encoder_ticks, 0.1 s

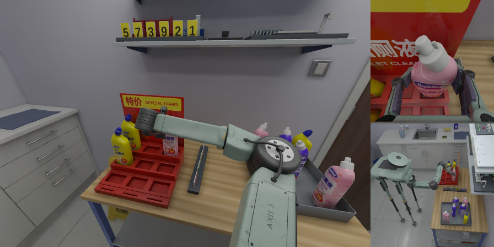R joints 16 105 -79 109 -124 90 84, 764 323 211, 79 11 -61, 14 -99 0, 76. Torso joints 618. Base. Camera 241 34 557, 83 33 -46, 37 -93 0
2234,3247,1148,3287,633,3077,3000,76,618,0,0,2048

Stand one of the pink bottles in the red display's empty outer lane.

2234,3247,1148,3286,632,3077,3000,89,618,0,0,2048
